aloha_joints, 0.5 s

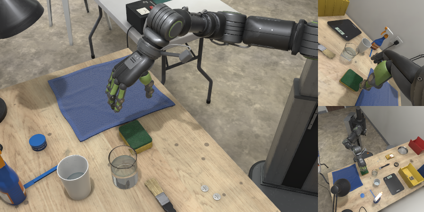R joints 113 103 95 81 -112 -81 18, 365 -613 1073, 0 0 -100, 71 -71 0, 79, tips 16 2 113, 25 97 111, 7 98 114, -11 98 111, -29 95 92. Torso joints 768. Camera 952 -390 1652, -70 -18 -69, -25 97 0
[1.978, 1.804, 1.658, 1.410, -1.963, -1.415, 0.314, 0.95, 0.016, 0.002, 0.113, 0.025, 0.097, 0.111, 0.007, 0.098, 0.114, -0.011, 0.098, 0.111, -0.029, 0.095, 0.092, 0.768]

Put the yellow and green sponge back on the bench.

done
